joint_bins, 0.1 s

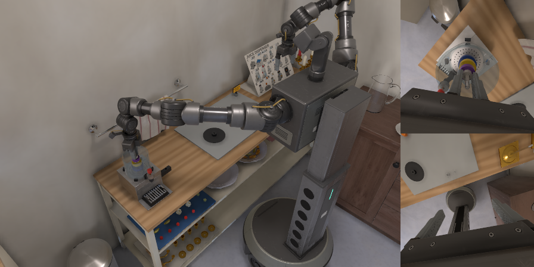R joints 149 29 -121 133 -56 38 -169, 372 -200 1175, 0 0 -100, 0 -100 0, 110. L joints 106 57 -132 47 -75 25 -60, 495 691 964, 0 0 -100, 64 -77 0, 21. Torso joints 754. Base. Camera -621 1094 2094, 61 -44 -66, -61 -79 -4

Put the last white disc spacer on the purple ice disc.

128 128 128 128 128 128 128 255 128 128 128 128 128 128 128 83 128 128 128 128
